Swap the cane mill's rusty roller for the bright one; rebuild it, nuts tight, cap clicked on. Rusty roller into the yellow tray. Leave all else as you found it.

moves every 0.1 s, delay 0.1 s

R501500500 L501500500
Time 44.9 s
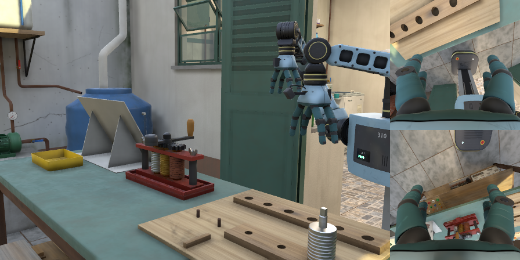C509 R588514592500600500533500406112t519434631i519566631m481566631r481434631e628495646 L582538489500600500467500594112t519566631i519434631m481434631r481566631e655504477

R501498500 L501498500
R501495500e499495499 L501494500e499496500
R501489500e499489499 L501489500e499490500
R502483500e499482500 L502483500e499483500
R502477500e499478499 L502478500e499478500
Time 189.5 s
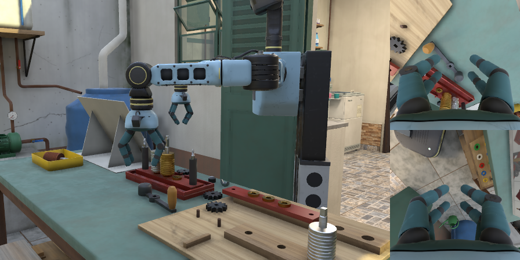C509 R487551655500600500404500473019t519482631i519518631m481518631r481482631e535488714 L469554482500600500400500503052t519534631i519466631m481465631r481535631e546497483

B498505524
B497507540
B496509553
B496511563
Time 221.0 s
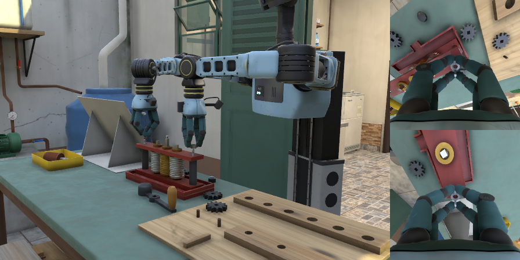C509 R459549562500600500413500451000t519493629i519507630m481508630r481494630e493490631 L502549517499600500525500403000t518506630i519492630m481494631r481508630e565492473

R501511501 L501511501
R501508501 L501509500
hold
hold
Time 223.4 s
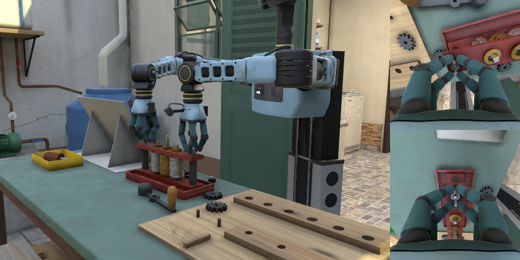C509 R459553562500600500578500563002t519491629i519509630m481510631r481492630e493488631 L501553517500600500460500592005t518510630i519489630m481491631r481512630e564495473

R501499501500563500500 L501499501500564500500r500497500
R501499501500564499500t500502500 L501499500500564500500
R502499501500564499500m500497499 L501500500500563500500
R502499501500564499500 L501500500500563500500
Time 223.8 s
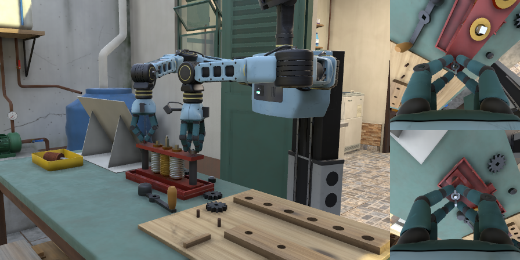C509 R459553562500600500600500490002t519492629i519510630m481510631r481492630e493486630 L501553517500600499536501593004t518510630i519490630m481491631r481512631e564495473

R501499501500563500500t500501500i500499500 L501500501500563500500e500499500
R501499500500563500500 L501499501500564500500
R501499500500563500500 L501499500500564500500i500501499
R501500500500563500500 L501500500500564499500
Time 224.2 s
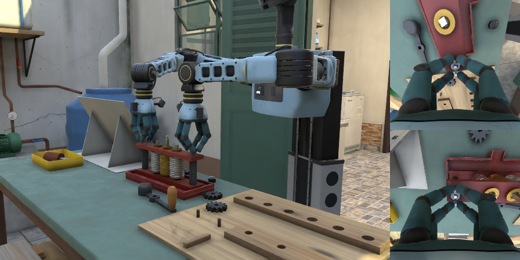C509 R459553562500600500564500423002t519491629i519510630m481510630r481492631e494484630 L501553517500600500591501541004t518510630i519490630m481491631r481511631e564495473

R501498501500560500500 L501498500500560499500
R501490501500542500500 L501490501500542500500i500501500
R501483501500518500500 L501483501500517500500i500501500r500498499
R501484501500484500500 L501484501500483500500
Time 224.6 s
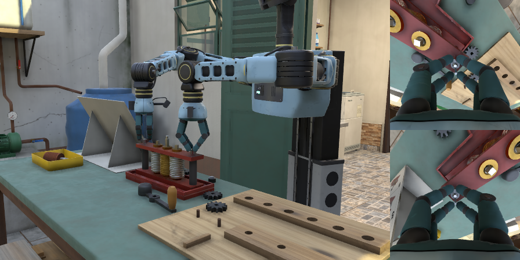C509 R459551562500600500506500400002t519491630i519509630m481510630r481491631e494482629 L501551517500600500598500479004t518510630i519490630m481491631r481511631e564495473

R501491501500456500500t500500501i500501500m500501500r500498500 L502491501500456500500m500498500e499495501
R501497501500439500500t500498501i500502500m500503500r500497500 L501497501500439500500t500501500i500498500r500501500e499495501
R501499501500433500500t500497501i500502501m500503501 L500499501500434500500i500498501r500502501
R501500501500433500500t500497501i500502501 L500500500500433500500t500502500i500498501
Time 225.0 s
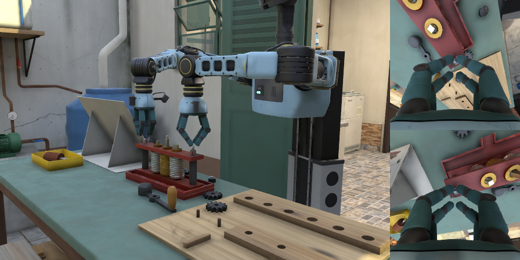C509 R459548562500600500554500416003t519491630i519510630m481510630r481490631e494482630 L502548517500600500595500530005t518510630i519490630m481489631r481510630e565493473

R501500501500433500500m500502501 L501499500500433500500t500501501r500502501
R501499501500433501500 L502499501500432501500
R502500501500432501500t500499500i500501500e500503499 L502499501500432501500
R502499501500432501500 L501500501500432500500e499497501
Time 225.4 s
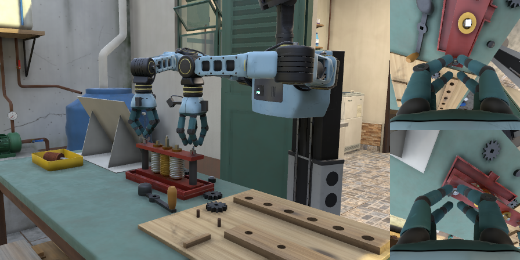C509 R459548562500600500598500482006t519489631i519511631m481512631r481489631e494484631 L502548517500600500543500590008t518512631i519488631m481489631r481512631e565493473

R501499501500432500500 L501499501500433500500
R501499501500433500500 L500499501500433500500
R501500501500433500500 L501500501500433500500
R501500501500433501500 L501500501500432500500
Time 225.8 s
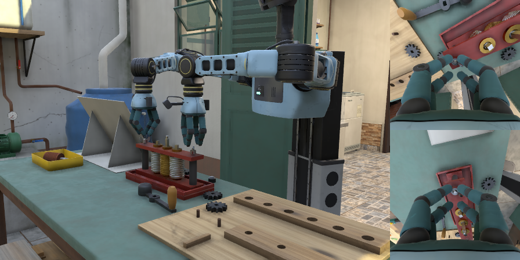C509 R459548562500600500579500561008t519488631i519512631m481512631r481489631e493485631 L502548517500600500462500593007t518512631i519488631m481489631r481512631e565492473

R501500501500432501500 L501499501500432500500
R501500501500432500500 L501499501500432500500e499496501
R501501501500436500500 L501501501500437500500
R501509501500456500500 L501509501500456500500
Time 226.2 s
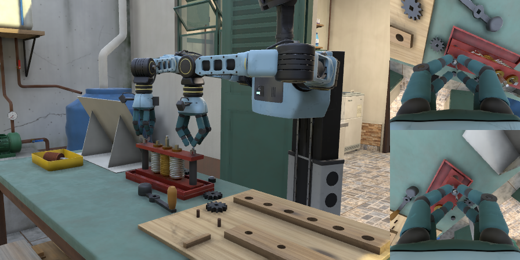C509 R459548562500600500509500600008t519488631i519512631m481512631r481489631e493487631 L502548517500600500406500534007t518512631i519488631m481489631r481512631e565491473

R501516501499482500500 L501517501499481500500
R501515501499516500500 L501516501499516500500
R501508501500544500500 L501508501500544500500
R501502501500561500500 L501501500500561500500
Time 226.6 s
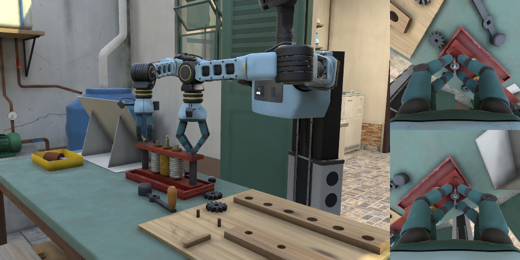C509 R459553562500600500494500600008t519488631i519512631m481512631r481489631e493490631 L502553517500600500402500521008t518512631i519488631m481489631r481512631e564492473

R501500501500566500500e501495496 L501499500500566500500
R501500501500567500500m500499500 L501500500500567500500
R501499501500568500500 L501500501500568500500
R501499501500568500500m500498499 L501500501500568500500e500499500
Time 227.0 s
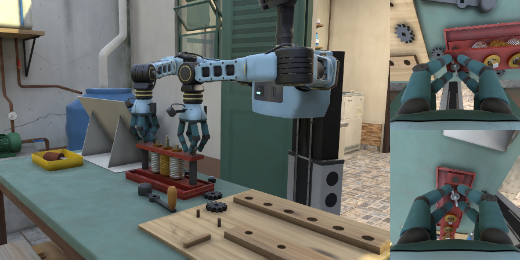C509 R459553562500600500568500574009t519487631i519512631m481514632r481489631e493488631 L502553517500600500447500585009t518512631i519487631m481489631r481514632e564493473

R501499501500568500500m500497499 L501500501500568500500i500502500r500497500
R501499501500567499500t499502500 L501499501500568500500r500497499
R501499501500567499500 L501499500500567500500
R501499501500568500500m500496499 L501500500500567500500r500496499
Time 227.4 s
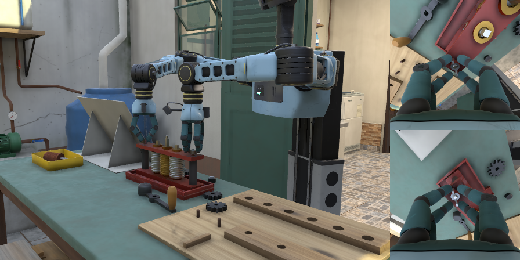C509 R459553562500600500600500500009t518487631i519512631m481514631r481489631e493487631 L502553517500600500527500596009t518512631i519487632m481489631r481514632e564493473

R501500500500568500500 L501500500500567500500i500502499
R501500500500568500500 L501499500500568500500i500502499
R501499500499567500500t500501500m500495499e502494497 L501499500500568500500r500496499e498499500
R501499501500567500500 L501500500500568500500i500502499
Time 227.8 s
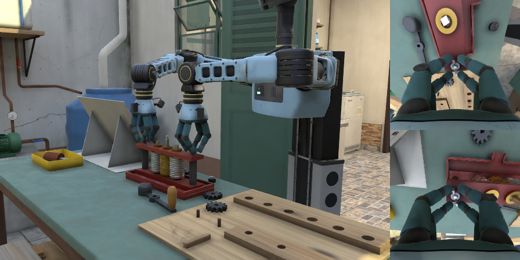C509 R459553562500600500567500426008t518488631i519512631m481513631r481489631e493486630 L502553517500600500589500545008t518512631i519488631m481489631r481513632e565494473

R501499501500564500500t501501499 L501500501500564500500r500497498
R501500501500545499500 L501499501500545500500r500497498
R501499501
hold
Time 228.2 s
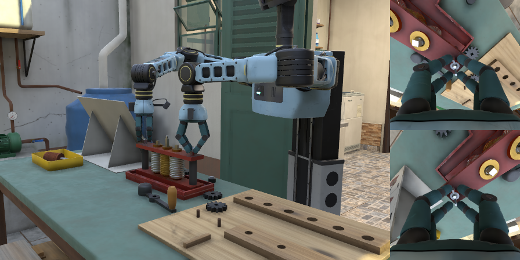C509 R459553562500600500506500400008t519488631i519512631m481511631r481489631e494483629 L502553517500600500598500479008t518512631i519488631m481489631r481512631e565494473

R501499502500501500500t500502500m500498499
hold
hold
Rm500499498
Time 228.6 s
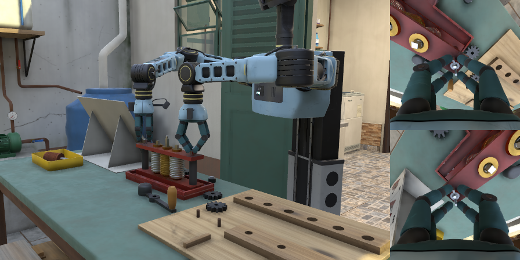C509 R459553562500600500503500400007t519488631i519512631m481511631r481489631e494483629 L502553517500600500597500477008t518512631i519488631m481489631r481511631e565494473

Lr500498500
hold
Rt500500499 L501499502
Rm500499500
Lr500499499
R501499502t499500500
hold
Rm500499500
R502494501 L501494501
R502486501t501500500m500499500 L501485501r500498500
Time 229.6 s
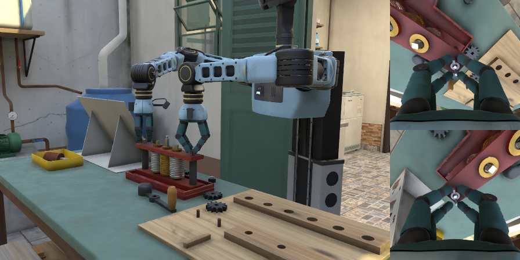C509 R459553562500600500503500400008t518488631i519512631m481512631r481489631e494483630 L502553517500600500597500477008t518512631i519488631m481489631r481512631e565494473

R501482501500488500500 L501482501500488500500
R501487501499466500500 L502487501500466500500
R501494501500446501500m500500501 L501495501500446500500i500499500r500501500e499495501
R501499501500436501500 L501499500500436500500
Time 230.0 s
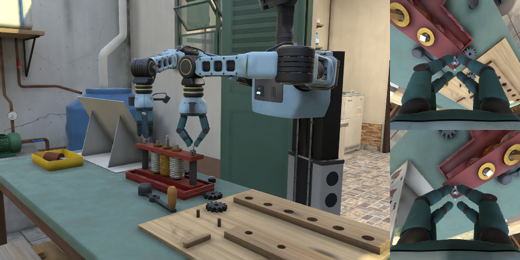C509 R459548562500600500526499404008t519488631i519512631m481511631r481489631e494482630 L502548517500600500600500500007t518512631i519489631m481489631r481510631e565493473

R501500501500433501500m500501500 L500499501500433500500
R501500501500432500500 L501500501500433500500
R501499501500432500500 L501499501500433500500
R501500501500433500500 L501500501500433500500
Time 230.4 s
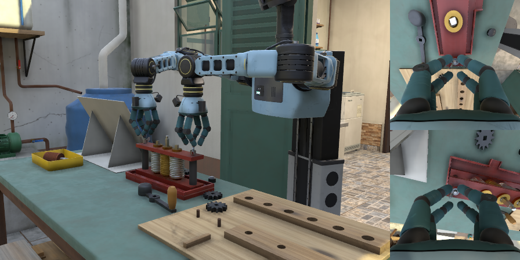C509 R459548562500600500589500454008t519488631i519512631m481512631r481489631e494484631 L502548517500600500568500573008t518512631i519488631m481489631r481512631e565492473

R501500501500433501500 L501499501500432500500e499496501
R501500501500433501500 L501500501500432500500
R501499501500432501500 L501499501499432500500
R502499501500432500500 L501499500499433500500
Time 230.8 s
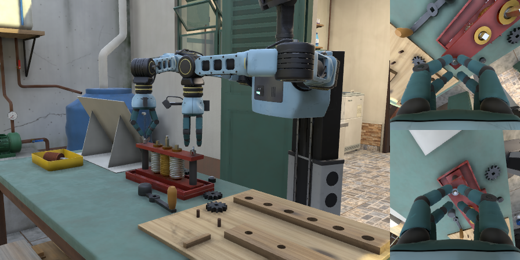C509 R459548562500600500594500534008t519488631i519512631m481512631r481489631e493486631 L502548517500600500492500600008t518512631i519488631m481489631r481512631e565491473

R501499501500433500500e500502497 L501499500499433500500
R501500501500433501500 L501500500500433501500
R501500501500433501500 L501500501500432501500
R501499501500432501500 L501499501500432500500e499497501
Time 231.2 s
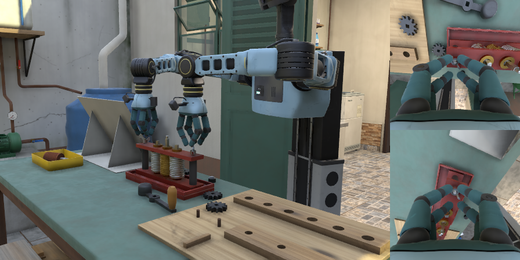C509 R459548562500600500539500592008t519488631i519512631m481512631r481489631e493486631 L502548517500600500421500562008t518512631i519488631m481489631r481512631e565490473

R501504501500445500500 L501504501500445500500
R501514501500467500500 L501514501500467500500
R501518501499499500500 L501517501500499500500
R501512501499531500500 L501512501500531500500
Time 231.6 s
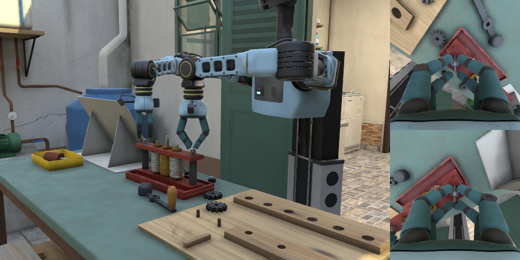C509 R459552562500600500483500599008t519488631i519512631m481512631r481489631e493489631 L502552517500600500400500510008t518512631i519488631m481489631r481512631e565491473

R501504501500554500500 L501504501500554500500
R502500501500565500500 L501500501500565500500e500500500
R502500501500567500500 L502500501500567500500i500501500
R501500501500567500500t499501500m500499500e502495498 L501500501500567500500r500499500
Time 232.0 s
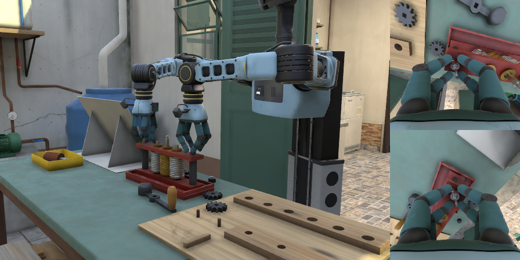C509 R459553562500600500542500591009t519487631i519512631m481513631r481489631e493489631 L502553517500600500424500565009t518512631i519487631m481489631r481513631e565492473

R501499501500567499500 L501500501500568500500
R501499501500568499500m500498500 L501500501500568500500i500502500r500498500
R501499501500568499500 L501500501500568500500
R501500501500568500500t500502500 L501499500500567500500i500503500r500497500
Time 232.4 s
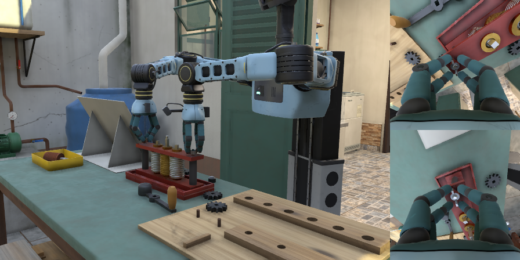C509 R459553562500600500595500530009t518487631i519512631m481514632r481489631e493488631 L502553517500600500496500600009t518512631i519486632m481489631r481513631e564492473

R501500501500568500500m500497499 L501499500500567500500e500499500
R501499501500568500500t500502500m500496499 L501499500500567500500
R501499500500567500500 L501500501500568500500i500503499r500497499
R501500500500567500500m500496499 L501500501500568500500i500504499
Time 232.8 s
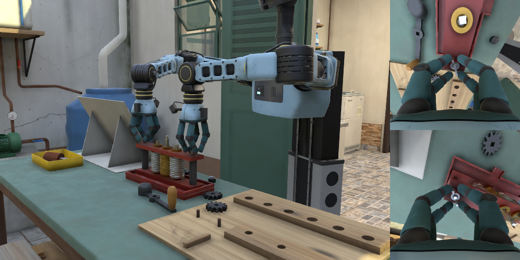C509 R459553563500600500586500450008t518488632i519512631m481514632r481489631e493486631 L502553517500600500571500571009t518512631i519487632m481489631r481513632e564493473

R501500500500567500500 L501500501500568500500i500504498
R501499501499568499500t500501499 L501499501500568500500r500498498
R501494501499555500500m500496499e502492498 L501494501500555500500
R501485502500533500500 L501485501500533500500
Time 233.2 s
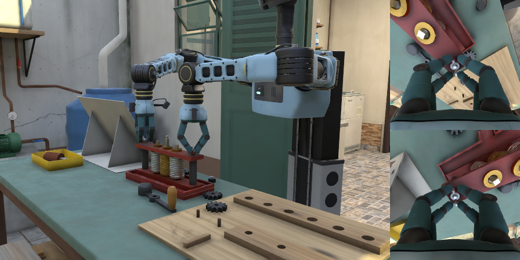C509 R459553562500600500522500403008t518488631i519512631m481512631r481489631e494485630 L502553517500600500600500496008t518512631i519488631m481489631r481512631e565494473

R501482501500501500500t501501499 L501482501500501500500r500498499e498490502
R502486501500469500500m500497498 L501487501500469500500
R501494501500446500500t500499500m500501499 L501494501500446500500i500499500r500500501
R501499502500436500500m500502500 L501499501500435500500r500501501
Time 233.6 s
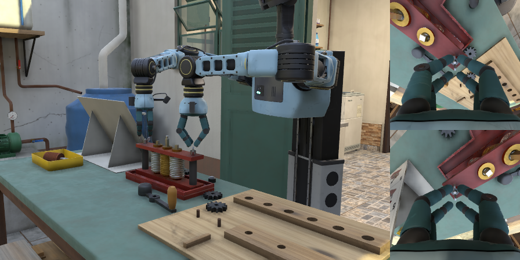C509 R459548562500600500527500404007t519489630i519512631m481509630r481489631e494482630 L502548517500600500600500500006t518512631i519490630m481489631r481511630e565491473

R500500501500433500500m500503501 L500500500500433500500i500498501
R501500501500433501500 L501500500500433500500e499497501
R501500501500433501500 L501499501500433500500r500501500
R502500501500433501500 L501499501500432500500
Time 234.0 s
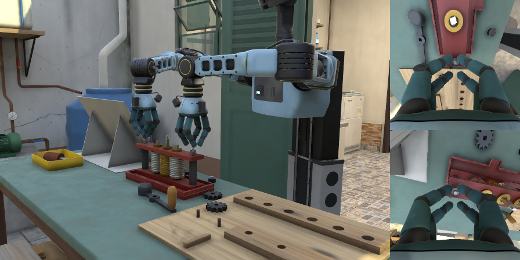C509 R459548562500600500588500453008t519488631i519512631m481512631r481489631e494484631 L502548517500600500568500573008t518512631i519488631m481489631r481511631e565491473

R501499501500432500500 L501499501500432500500
R501499501500432500500 L501500501500432500500
R501500501500432500500 L501500501500433500500
R501500501500433501500 L501500501499433500500e499497501
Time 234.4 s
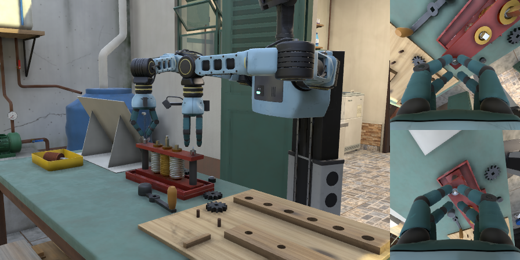C509 R459548562501600500594500534008t519488631i519512631m481512631r481489631e493486631 L502548517500600500492500600008t518512631i519488631m481489631r481512631e565490473

R501499501500433501500 L501499501499433500500
R501499501500433501500 L501499501499433500500
R501500501500432500500 L501499501500432501500
R501500501499432500500 L501499501500432501500e498496502
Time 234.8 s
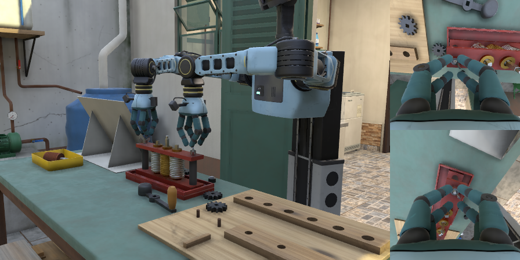C509 R459548562500600500539500592008t519488631i519512631m481512631r481489631e493488631 L502548517500600500421500562008t518512631i519488631m481489631r481512631e565489473

R501505501499445500500e500503500 L501504500500445500500
R501513501499467501500 L501514501500467500500
R501517501500499501500 L501517501500499500500
R501512501500531500500 L501512501500531500500
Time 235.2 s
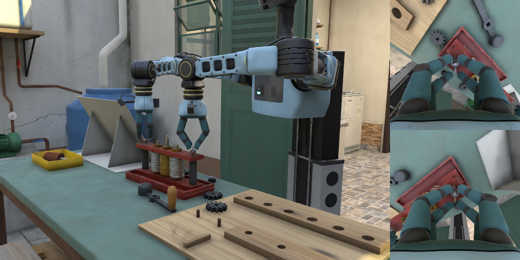C509 R459551562500600499481501598008t519488631i519512631m481512631r481489631e493489632 L502551517500600500400500508008t518512631i519488631m481489631r481512631e565489473

R501505501500554500500 L501504500500554500500
R502500501500565500500 L501500500500565500500
R502500501500567500500t500501500m500499500 L501500501500567500500r500499500
R501500501500568499500t500503499i500495498m500494498r500504499 L501500501500568500500e500500500
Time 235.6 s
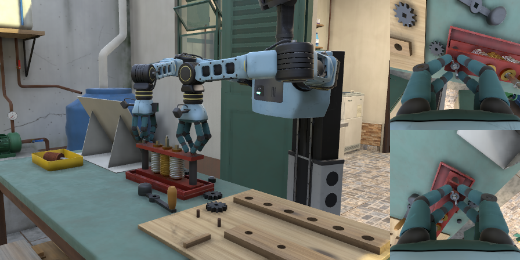C509 R459553562500600500542500591009t519487631i519512631m481513631r481489631e493490631 L502553517500600500424500565009t518512631i519487632m481489631r481514631e564491473

R501500501500568499500t500508497i500488495m500487495r500511496 L501500501500568500500i500502499r500498500
R501499501500568499500t500512495i500483492m500482491r500516492 L501500501500568500500
R501499501500567500500t500508497i500489495m500487494r500511495 L501500501500567500500r500497500
R501498501500567500500t500504498i500495498m500492496r500506497e501494496 L501499501500567500500
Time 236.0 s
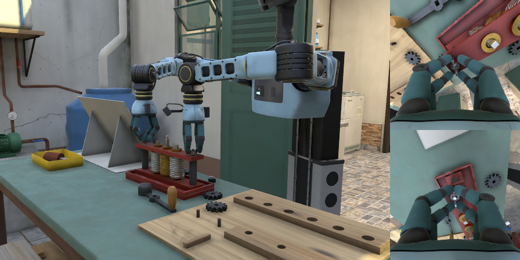C509 R459553562500600500595500530000t519491630i519506629m481509630r481494629e493489631 L502553517500600500496500600009t518512631i519487631m481489631r481513632e564491473

R501498501500568500500t500502499i500498499m500495498r500503499 L501499501500567500500i500503499r500497499
R501498501500568500500t500501500i500499500m500497499r500501500 L501500500500568500500
R501498501500568500500t500500501i500501500m500497499r500499500 L501500500500568500500e500499500
R500499501500567500500m500498499r500499500 L501499501500568500500
